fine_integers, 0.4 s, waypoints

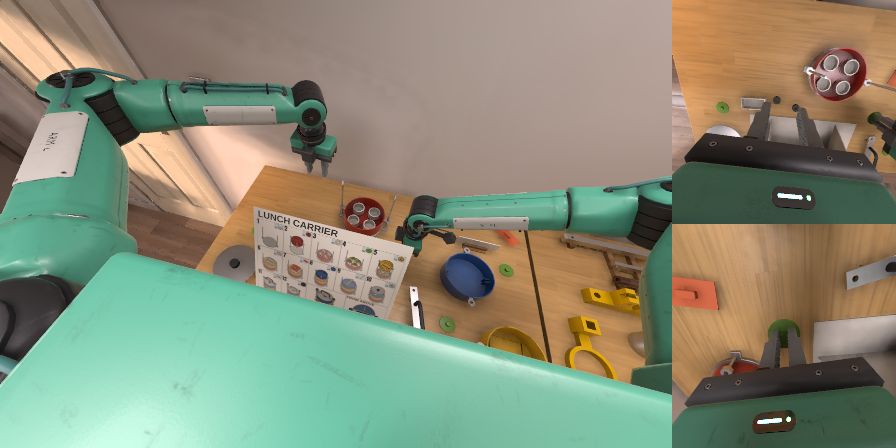R 496 -117 71, 0 0 -100, -100 -3 0, 12. L 590 193 266, 10 1 -99, -12 -99 -2, 38. Base. Camera 125 18 739, 52 13 -84, 25 -97 0
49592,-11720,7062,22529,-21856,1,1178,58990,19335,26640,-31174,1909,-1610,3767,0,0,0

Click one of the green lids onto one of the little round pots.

52752,-1685,10063,24887,-19113,-63,0,54045,29619,22235,-30702,6567,-964,3767,-2,9,6
